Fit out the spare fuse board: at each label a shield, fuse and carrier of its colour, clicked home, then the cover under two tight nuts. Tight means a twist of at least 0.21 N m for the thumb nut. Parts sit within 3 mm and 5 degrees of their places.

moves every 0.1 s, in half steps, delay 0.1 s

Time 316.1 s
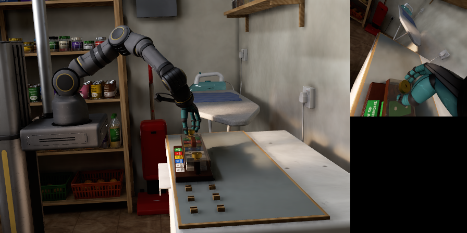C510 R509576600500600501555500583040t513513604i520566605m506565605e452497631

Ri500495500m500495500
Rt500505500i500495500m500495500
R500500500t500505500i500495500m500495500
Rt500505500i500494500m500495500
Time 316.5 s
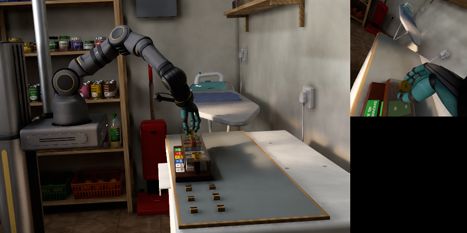C510 R509576600500600500555500583029t513518605i520560605m506560605e452497632

Rt500505500i500494500m500495500
Rt500506498i500497499m500498499
Rt501517495i499492498m499493497
Rt503527489i498487495m499488494
Rt503529488i498486495m499487494
Rt503529488i498484494m500486494
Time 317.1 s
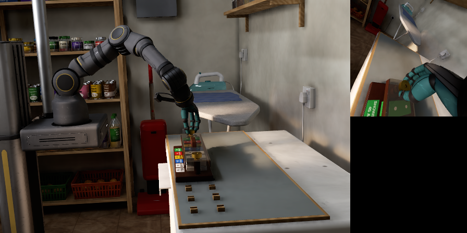C510 R509576600500600500555500583021t513523604i520556606m505556605e452497632

Rt503521493i498487496m500490497
Rt503520493i498488496m500491497
R500498502500504500500t504524491i497486496m500490496
R500498500500512500500t504523492i497487496m500490496e498498512
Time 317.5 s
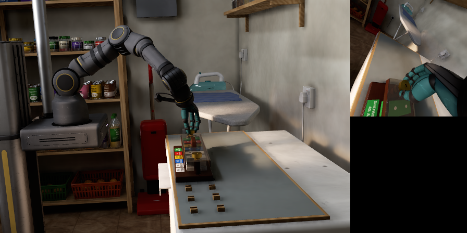C510 R509576600500600500555500583020t512523604i521556605m505555605e452497632

R500498500500520500500t504522492i498488496m500491496
R500498500500526500500t505525491i498486496m500489496
R500498500500528500500t505527489i498485495m500488495
R500500502500528500500t504521493i498488496m500491497
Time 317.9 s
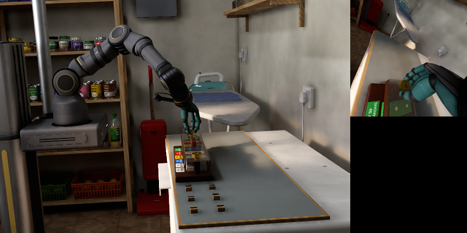C510 R509576600500600500562500578020t512523604i521556605m505555605e451496634

R498500502500528500500t505523492i497487496m499490496
R498498502500528500500t505526490i497486495m499489495
R500498500500528500500t506529488i497484494m499487494
R500498500500528500500m500488495
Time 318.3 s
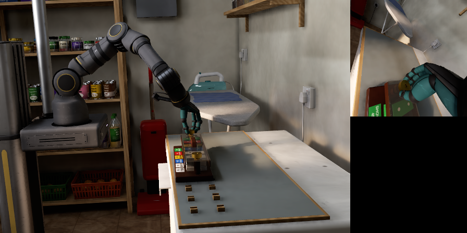C510 R509576600500600500574500567020t512523604i520556605m505555605e450494636

R500498500500528500500
R498498502500528500500
R498498502500528500500
R498498502500528500500e491490521
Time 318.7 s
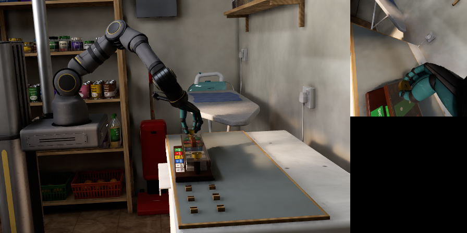C510 R509576600500600500583500555019t512523604i521555605m505554605e448491638

R500500502500528500500
R500498502500528500500
R500498502500528500500
R500498502500528500500
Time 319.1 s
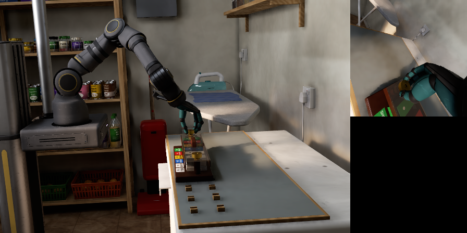C510 R509576600500600500591500542019t511523604i521555605m505554605e446490641

R500498502500522500500
R500498502500514500500
hold
hold
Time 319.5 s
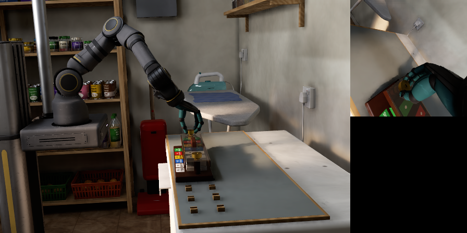C510 R509576600500600500596500529019t511523604i521555605m505554605e445488643

Rt508529488
hold
R500498502500502500500
R500498502500508500500
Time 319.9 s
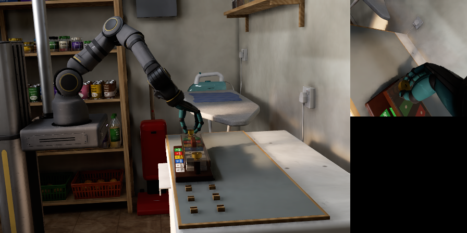C510 R509576600500600500596500528019t512523604i521556605m505554605e445488643

R499498504500516500500
R499498504500524500500
R499498504500526500500
R499498504500528500500
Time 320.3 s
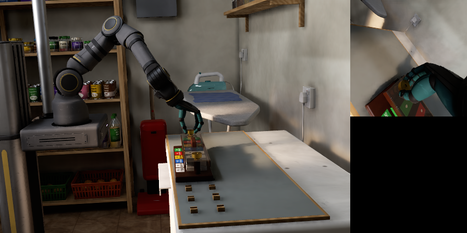C510 R509576600500600500598500522019t513523604i521556605m505554605e444488644

R499500504500528500500
R499498504500528500500
R499498504500528500500e490498523
R499498504500528500500
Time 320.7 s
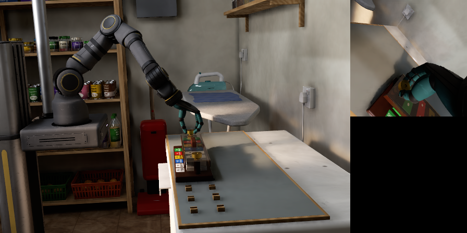C510 R508576600500600500600500508019t512523604i521556605m505554605e442486647

R499500504500526500500i497483494
R499498504500520500500
hold
hold
